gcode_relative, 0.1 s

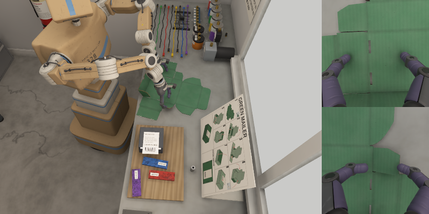R 572 -101 35, 35 0 -94, 0 -100 0, 54, tips 0 -21 129, 0 49 135. L 491 79 18, 40 1 -92, 1 -100 0, 101, tips 0 58 145, 0 -59 146. Base. Camera 738 -816 1101, -15 52 -84, 95 30 2

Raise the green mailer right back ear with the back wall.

T1 G91 G1 X0.0 Y-0.8 Z-0.1 A0.0 B0.0 C0.0 S4.7
T1 M100 (thumb) 0.0 3.8 -2.5
T1 M100 (index) 0.0 -5.9 -4.5
T2 G91 G1 X0.0 Y-0.8 Z0.1 A0.0 B0.0 C0.0 S97.6
